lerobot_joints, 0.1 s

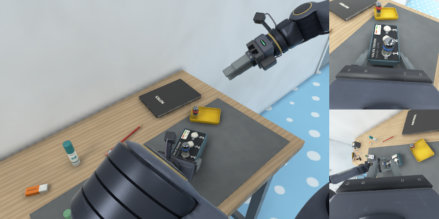R joints 24 2 10 114 47 44 138, 470 -197 241, 55 62 -56, 12 -72 -68, 37. L joints 1 48 7 107 73 27 40, 497 -19 25, 23 -77 -60, -96 -29 0, 80. Torso joints 454. Camera 202 344 631, 53 -54 -66, -75 -66 -7
{"right_j1.pos": 23.6, "right_j2.pos": 2.4, "right_j3.pos": 10.3, "right_j4.pos": 113.6, "right_j5.pos": 46.6, "right_j6.pos": 43.6, "right_j7.pos": 138.1, "right_grip.pos": 33, "left_j1.pos": 0.8, "left_j2.pos": 48.5, "left_j3.pos": 6.8, "left_j4.pos": 106.5, "left_j5.pos": 73.0, "left_j6.pos": 26.5, "left_j7.pos": 39.7, "left_grip.pos": 73, "t1.pos": 454.1}

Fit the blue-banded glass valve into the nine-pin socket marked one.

{"right_j1.pos": 23.6, "right_j2.pos": 2.5, "right_j3.pos": 10.3, "right_j4.pos": 113.6, "right_j5.pos": 46.6, "right_j6.pos": 43.6, "right_j7.pos": 138.0, "right_grip.pos": 33, "left_j1.pos": 0.8, "left_j2.pos": 48.7, "left_j3.pos": 6.7, "left_j4.pos": 106.4, "left_j5.pos": 72.8, "left_j6.pos": 26.7, "left_j7.pos": 39.7, "left_grip.pos": 100, "t1.pos": 454.1}
